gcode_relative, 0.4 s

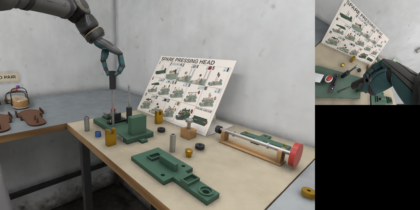R 518 299 1036, -2 1 -100, 87 -50 -2, 14, tips 14 26 104, 17 54 104, 3 51 104. Base. Camera 164 -355 1117, 63 73 -25, 76 -65 3

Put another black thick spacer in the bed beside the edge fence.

G91 G1 X-0.1 Y0.8 Z-40.4 A0.3 B-0.2 C0.0 S0.0
